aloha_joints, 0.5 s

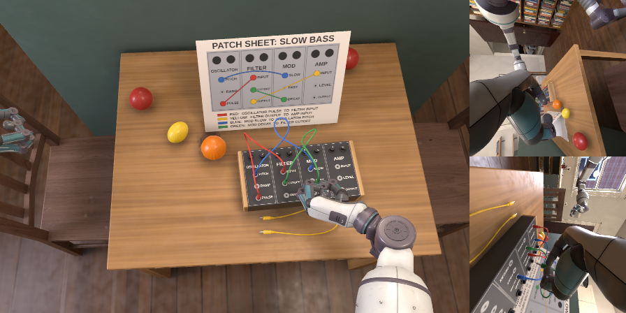R joints 7 86 10 87 162 -58 -162, 673 -583 151, 83 26 -49, -26 96 7, 0, tips 25 43 133, 28 67 136, 9 56 78. L joints 102 68 -68 118 126 -51 -113, 647 152 250, 58 -50 -64, 65 76 0, 12, tips 24 -35 133, 26 -81 135, 9 -55 93. Torso joints 369. Base. Camera 332 -433 1154, 34 7 -94, 19 -98 0
[1.781, 1.194, -1.190, 2.062, 2.207, -0.894, -1.971, 0.10, 0.024, -0.035, 0.133, 0.026, -0.081, 0.135, 0.009, -0.055, 0.093, 0.127, 1.505, 0.178, 1.523, 2.823, -1.011, -2.833, 0.00, 0.025, 0.043, 0.133, 0.028, 0.067, 0.136, 0.009, 0.056, 0.078, 0.369, 0.000, 0.000, 0.000]

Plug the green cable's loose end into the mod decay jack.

[1.783, 1.193, -1.189, 2.062, 2.208, -0.895, -1.971, 0.10, 0.024, -0.035, 0.133, 0.026, -0.081, 0.135, 0.009, -0.055, 0.093, 0.396, 1.436, -0.085, 1.474, 2.761, -1.035, -2.889, 0.00, 0.027, 0.054, 0.128, 0.029, 0.057, 0.130, 0.009, 0.056, 0.078, 0.368, 0.000, 0.000, 0.000]
